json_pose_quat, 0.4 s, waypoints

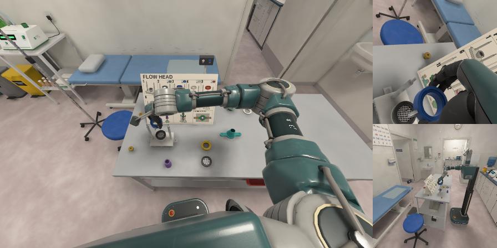R 480 66 1044, 0 1 -100, 87 50 0, 49, tips 16 13 125, 24 77 126, 6 78 125, -10 43 56, -22 42 50. Base. Head -10 55. Camera 125 -15 1510, 56 -10 -82, -17 -99 0
{"arm": {"position": [0.480, 0.066, 1.044], "rotation": [0.003, -0.501, -0.866, -0.002], "gripper": 0.049, "thumb": [0.016, 0.013, 0.125], "index": [0.024, 0.077, 0.126], "middle": [0.006, 0.078, 0.125], "ring": [-0.010, 0.043, 0.056], "little": [-0.022, 0.042, 0.050]}, "base": [0.000, 0.000, 0.000], "head": [-0.172, 0.961]}

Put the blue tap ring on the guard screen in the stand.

{"arm": {"position": [0.484, 0.068, 0.993], "rotation": [0.004, -0.512, -0.859, -0.002], "gripper": 0.035, "thumb": [0.016, 0.025, 0.124], "index": [0.023, 0.071, 0.125], "middle": [0.006, 0.072, 0.124], "little": [-0.021, 0.042, 0.051]}, "head": [-0.175, 0.962]}
